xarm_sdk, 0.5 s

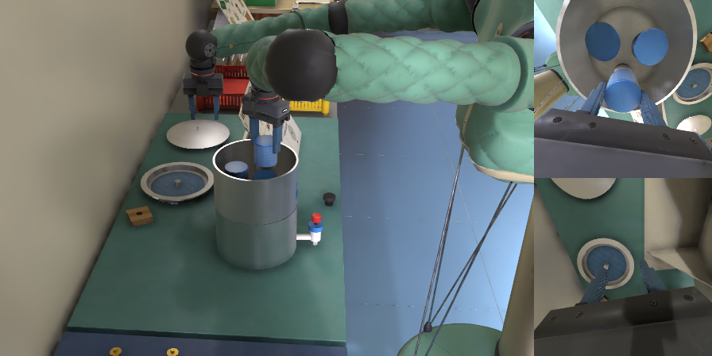R 843 -287 201, 0 0 -100, -100 -8 0, 57. L 645 20 278, 0 0 -100, 82 -58 0, 57. Base. Camera 550 1469 1058, 5 -85 -52, -100 -6 0
right.set_servo_cartesian([842.8, -287.1, 201.3, -179.8, 0.2, -85.5])
right.set_gripper_position(437)
left.set_servo_cartesian([645.1, 20.4, 278.2, 179.9, 0.3, 54.7])
left.set_gripper_position(437)
base.move(0.0, 0.0, 0.0)

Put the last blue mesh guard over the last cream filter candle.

right.set_servo_cartesian([842.4, -287.5, 201.4, -179.8, 0.2, -85.5])
left.set_servo_cartesian([645.6, 19.0, 228.7, 179.8, 0.2, 54.7])
left.set_gripper_position(362)
